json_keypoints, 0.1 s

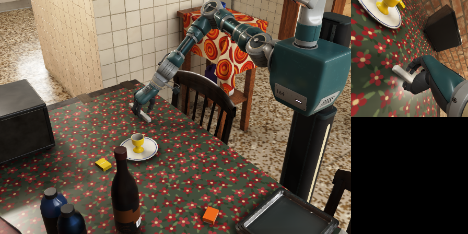R 377 -518 25, 0 -27 -96, 100 0 0, 33, tips 15 23 125, 23 71 125, 6 70 126, -10 40 66, -21 39 60. Camera 1032 652 856, -49 -69 -54, -82 58 0
{"arm": {"points": [377.9, -484.9, 141.0, 350.8, -517.6, 25.6, 404.1, -517.5, 25.3], "thumb": [14.8, 22.5, 124.7], "index": [23.5, 71.3, 125.2], "middle": [5.9, 70.3, 125.7], "ring": [-10.1, 40.2, 65.8], "little": [-21.0, 38.8, 59.7]}}

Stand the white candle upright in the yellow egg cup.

{"arm": {"points": [377.5, -484.7, 134.2, 360.1, -517.9, 18.9, 395.0, -517.6, 18.8], "thumb": [14.8, 33.8, 124.7], "index": [23.5, 61.2, 125.8], "middle": [5.9, 61.5, 125.7], "ring": [-9.5, 40.2, 65.8], "little": [-20.6, 38.8, 59.8]}}
